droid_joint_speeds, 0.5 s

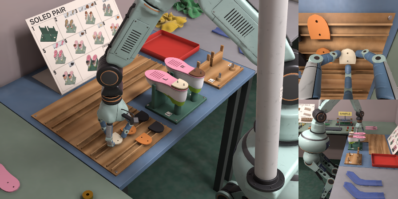R joints -34 33 109 -11 30 -17, 362 266 24, 0 0 -100, 49 87 0, 43, tips 0 -30 147, 26 15 147, -26 15 147. Torso joints 223. Base. Camera -301 861 849, 52 -60 -61, -75 -66 1

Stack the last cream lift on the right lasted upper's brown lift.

[0.00, 0.00, 0.00, 0.00, 0.00, 0.00, 0.86, 0.000, 0.024, -0.001, -0.023, -0.012, -0.001, 0.023, -0.014, 0.000, 0.000, 0.000, 0.000, 0.000]
